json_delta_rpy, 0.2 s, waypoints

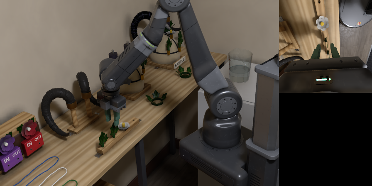R 369 288 968, 9 2 -100, -98 -19 -9, 33. Base. Camera -695 945 1796, 69 -52 -50, -64 -77 -8

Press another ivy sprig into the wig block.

{"arm": {"position": {"x": 3.7, "y": 1.4, "z": -50.3}, "rotation": {"roll": 0.1, "pitch": -0.4, "yaw": -0.1}}, "base": {"forward": 0.0, "left": 0.4, "turn_left": 0.0}}
